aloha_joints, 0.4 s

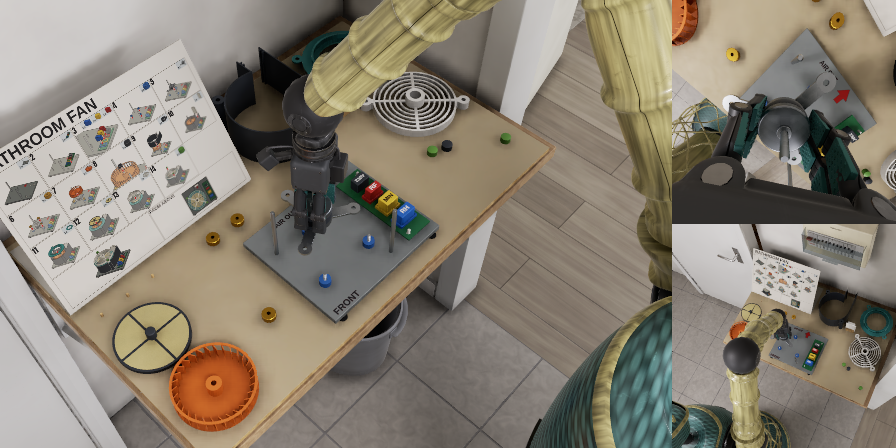R joints 152 1 1 119 -2 -33 -14, 644 -225 1029, 1 0 -100, 27 -96 0, 53. Torso joints 648. Base. Camera 242 423 2008, 29 -52 -80, -87 -49 0
[2.658, 0.024, 0.009, 2.069, -0.043, -0.577, -0.243, 0.47, 0.648, 0.000, 0.000, 0.000]

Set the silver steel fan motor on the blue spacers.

[2.556, 0.058, -0.030, 2.117, -0.069, -0.428, -0.266, 0.38, 0.649, 0.000, 0.000, 0.000]
